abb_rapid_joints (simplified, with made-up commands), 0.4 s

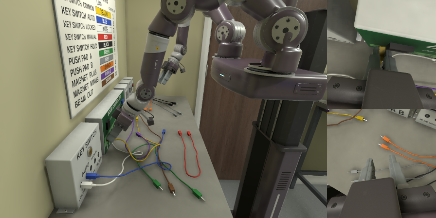R joints 53 43 14 117 -98 -36 13, 356 -368 171, 47 36 -81, 58 -82 -3, 31. L joints -13 47 50 70 22 -21 -10, 538 105 62, 56 1 -83, 0 -100 -1, 11. Torso joints 881. Base. Camera 362 722 419, -2 -93 -36, -100 1 4
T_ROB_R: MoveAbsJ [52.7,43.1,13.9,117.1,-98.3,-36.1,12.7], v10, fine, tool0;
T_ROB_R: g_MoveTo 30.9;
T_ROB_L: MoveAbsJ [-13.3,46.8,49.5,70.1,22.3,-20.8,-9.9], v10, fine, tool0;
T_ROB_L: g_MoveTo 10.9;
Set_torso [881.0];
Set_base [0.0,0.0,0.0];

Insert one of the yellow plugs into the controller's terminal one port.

T_ROB_R: MoveAbsJ [52.7,43.1,13.9,117.0,-98.4,-36.1,12.9], v20, fine, tool0;
T_ROB_L: MoveAbsJ [-13.3,46.2,51.1,69.8,19.8,-22.9,-7.2], v20, fine, tool0;
T_ROB_L: g_MoveTo 25.9;
Set_base [0.6,0.0,0.0];
